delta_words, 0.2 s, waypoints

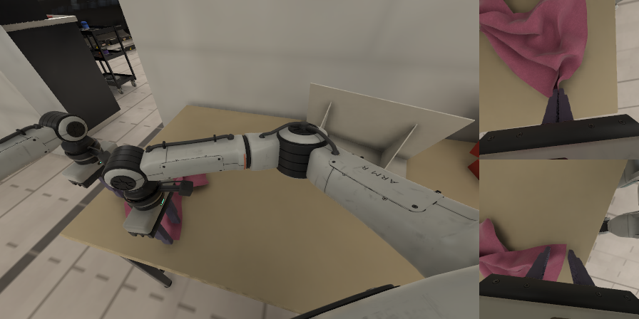R -188 478 208, 1 100 2, -11 2 -99, 46. L -387 479 333, 0 100 2, -28 2 -96, 3. Base. Head -15 45. Camera 503, 0 70 71, 100 0 0

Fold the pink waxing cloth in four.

R left 2 down 10 near 1 ccw 1 L right 0 tipaway 0 close 2 B500500500
